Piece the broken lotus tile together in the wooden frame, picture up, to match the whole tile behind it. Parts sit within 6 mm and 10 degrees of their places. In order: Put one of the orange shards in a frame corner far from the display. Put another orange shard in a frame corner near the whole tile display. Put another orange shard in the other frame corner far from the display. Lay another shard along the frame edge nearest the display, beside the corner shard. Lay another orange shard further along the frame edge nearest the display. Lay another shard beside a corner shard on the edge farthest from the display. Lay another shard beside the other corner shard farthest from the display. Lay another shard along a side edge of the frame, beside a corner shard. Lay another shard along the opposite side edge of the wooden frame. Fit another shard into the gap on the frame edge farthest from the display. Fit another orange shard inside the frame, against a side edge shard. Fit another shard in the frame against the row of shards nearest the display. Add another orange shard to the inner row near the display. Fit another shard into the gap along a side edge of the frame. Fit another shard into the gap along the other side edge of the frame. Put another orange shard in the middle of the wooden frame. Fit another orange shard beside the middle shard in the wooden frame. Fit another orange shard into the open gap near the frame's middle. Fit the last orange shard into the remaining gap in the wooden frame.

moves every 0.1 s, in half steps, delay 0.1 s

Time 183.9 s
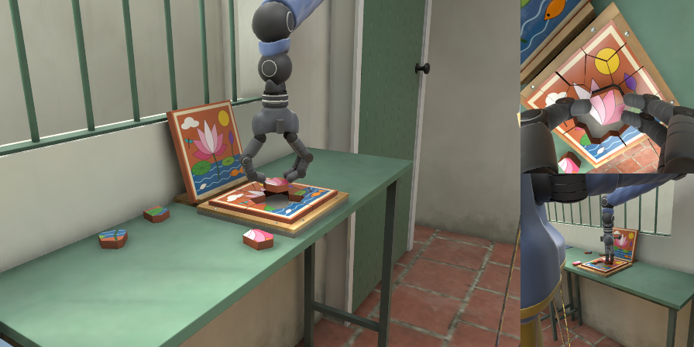C517 R506586513500600500597500523046t500465660i515533661m485533661e552454599

hold
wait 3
R502496496
hold
hold
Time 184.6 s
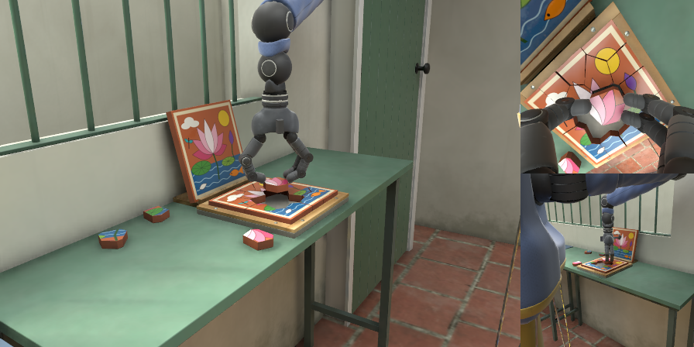C517 R506586513500600500597500522046t500465660i515533661m485533661e552454599

hold
R501498498
R501502498501500498500
R501508498
R501508498503498499500
R501504498
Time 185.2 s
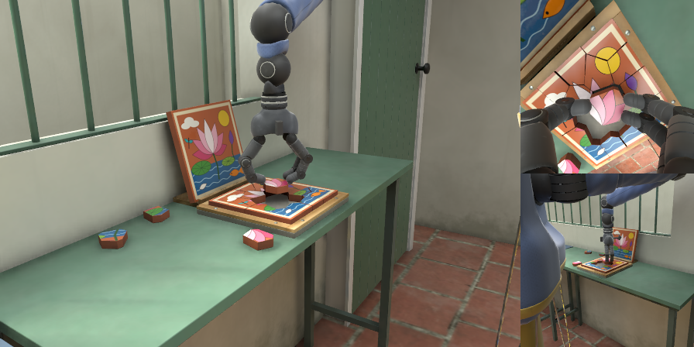C517 R506587513501600500597499523046t500465660i515533661m485533661e551455599

R503502499
R503502499
R503504499
R503506499t500508496m500493499
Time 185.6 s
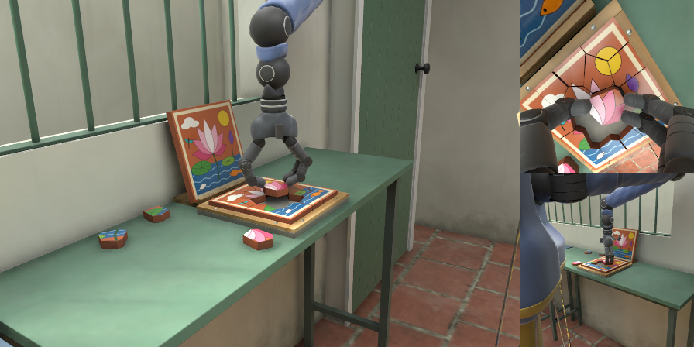C517 R506588513501600501597499523046t500465660i515533661m485533661e550455598

R503508499
R503508499
R503506499
R504504500
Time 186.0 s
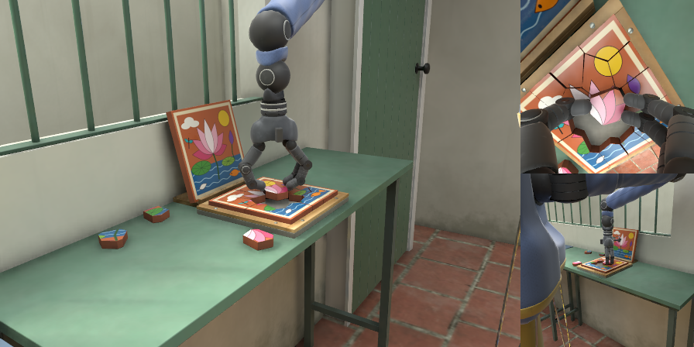C517 R506591513501600501597499523046t500465659i515534661m485533662e550456598

hold
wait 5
Rt500504498i500497499m500496499
R501494498t500499500i500499500m500499500
R501490498t500499501i500502502m500502502
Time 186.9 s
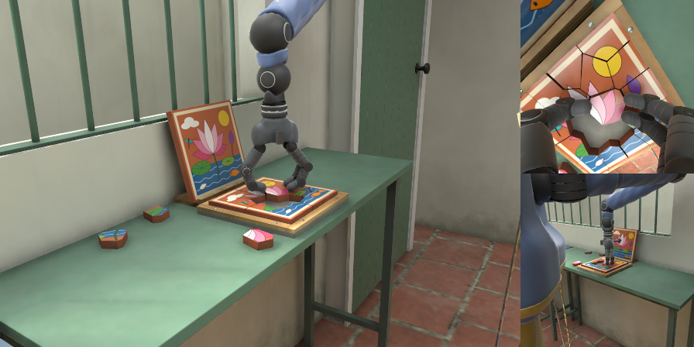C517 R506592514501600501597499523046t500465659i515534661m485533662e550457598

R503488499t500498503i500503504m500503504
R503486499t500497505
R502484496t500497504i500502503m500502502
R498474484500496500500i500501501m500502501
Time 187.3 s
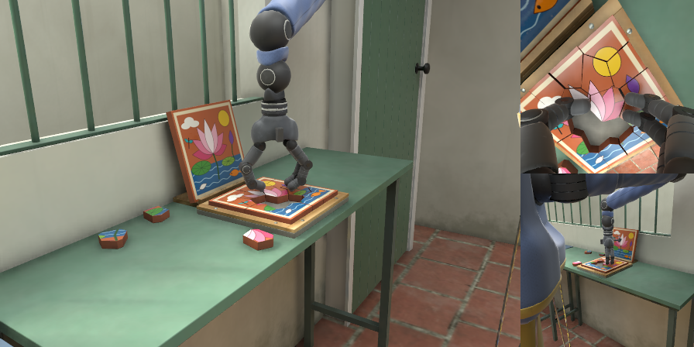C517 R506590514501600501597499523051t500463662i515537664m485536665e550456598

R497468468500492500500i500501501e487482485
R493474442499484502500t500499500e471484467
R488488420499478502500e452488446
R483496400500472500500
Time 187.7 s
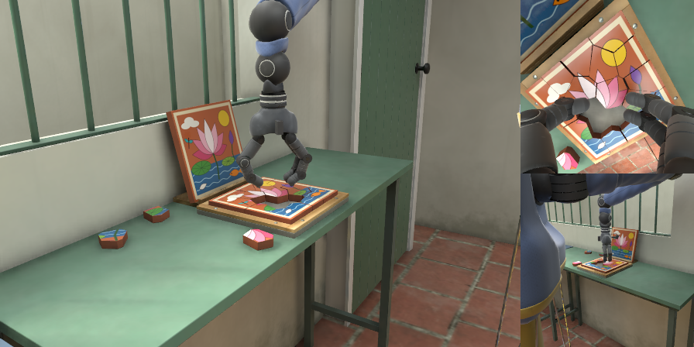C517 R505585507501600500596499529055t500461665i515538666m485538666e547453594

R481496386500468500500
R481498380500466500500
R482498383499466502500e438498404
R483502387499468502500e443498402
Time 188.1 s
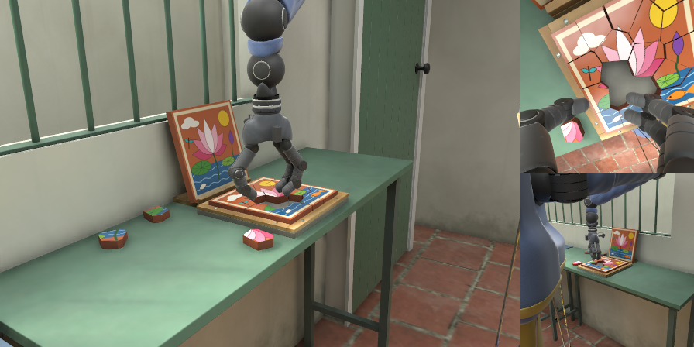C517 R500585485501600501587499550055t500460665i515538666m485538666e532452576

R485508392499470502500e448504405
R487516411498474499500e461514426
R488518429498480499500
R494514454499486502500
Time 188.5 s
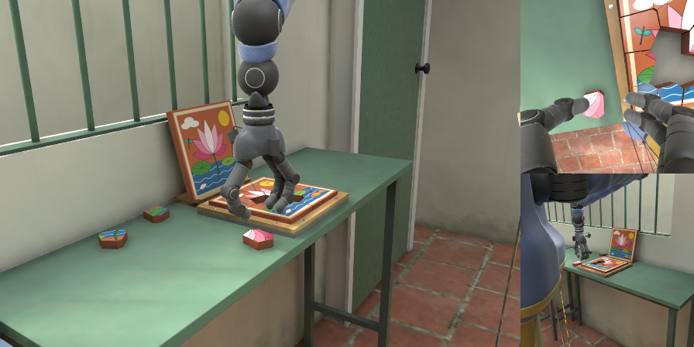C517 R497586465500600501575499566055t500460665i515538666m485538666e521452555

R497506472499492502500
hold
R502498496
hold
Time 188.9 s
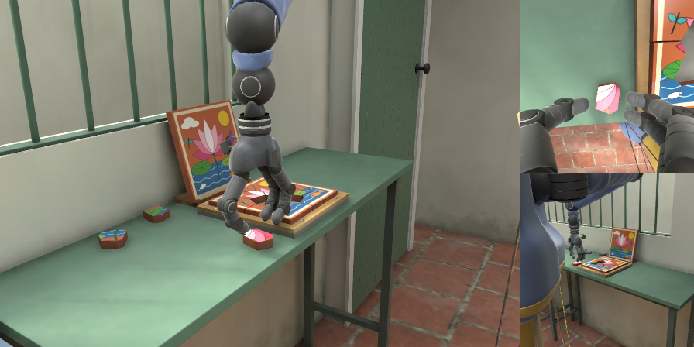C517 R495590457501600500569499572055t500460665i515538666m485538666e518453549

hold
hold
R502512496t500505494i500496494m500496494
R502524495499498502500
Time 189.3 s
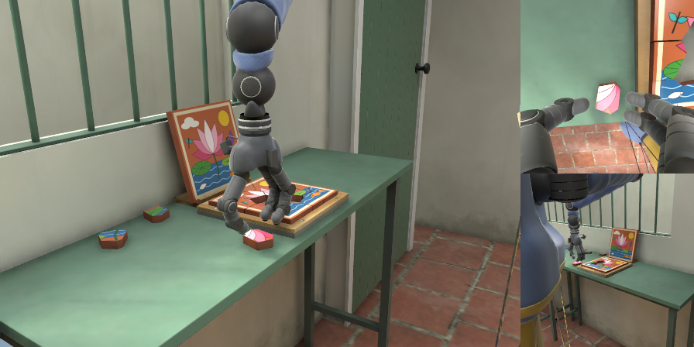C517 R495590457500600500569500572055t500460664i515538666m485538666e518454549

R502530496t500504496i500498498m500498498
R501524498t500500501
R503512499t500498501i500499499m500499499
R503502497t500499502i500499499m500499499
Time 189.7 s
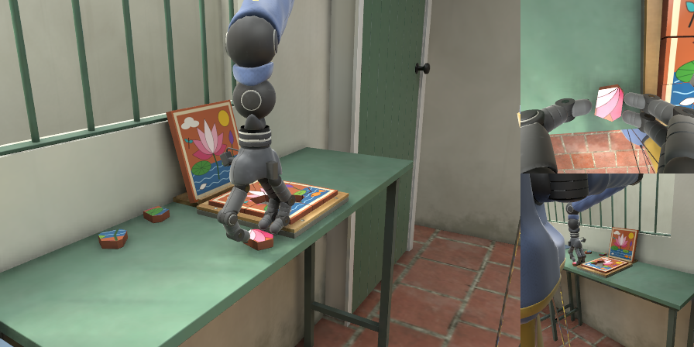C517 R495596456500600500569500573048t500465660i515535662m485535662e518458548

Rt500502501i500496497m500496497
Rt500500499i500501500m500501500
Rt500504497i500498499m500498499
Rt500501498i500501500m500501500
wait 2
Rt500506500i500495500m500495500
hold
